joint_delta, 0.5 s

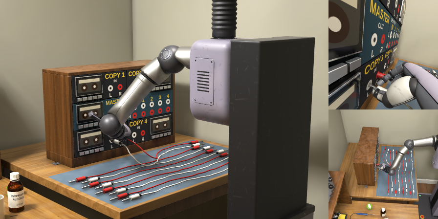R joints 93 -9 30 65 69 79 9, 614 -74 876, 69 -16 -71, 0 -98 21, 1, tips 16 30 102, 15 50 104, 5 38 53, -8 36 47. Torso joints 820. Base. Camera -802 1023 1334, 71 -68 -19, -69 -72 0

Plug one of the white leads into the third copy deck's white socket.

R505500493541484512560499t499499501i499499500m500500500r500500499 B500500500
